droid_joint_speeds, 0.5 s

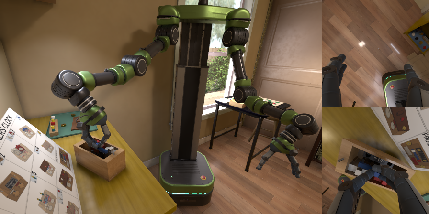R joints 30 58 32 36 -109 67, 665 -496 925, -3 0 -100, -2 -100 0, 0, tips 0 -10 145, 12 2 143, -12 13 147. L joints 16 22 68 41 -100 58, 613 282 767, 22 -6 -97, -25 -97 0, 126, tips 0 75 145, 12 -74 147, -12 -74 147. Torso joints 615. Base. Camera 1159 -273 1258, -94 2 -34, 1 100 3

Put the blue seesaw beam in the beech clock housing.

[0.00, 0.03, -0.14, -0.02, 0.09, -0.07, 1.00, 0.000, 0.000, 0.000, 0.000, 0.000, 0.000, 0.000, 0.000, 0.000, 0.00, 0.00, 0.00, 0.00, 0.00, 0.00, 0.00, 0.000, 0.000, 0.000, 0.000, 0.000, 0.000, 0.000, 0.000, 0.000, 0.000, 0.000, 0.000, 0.000]
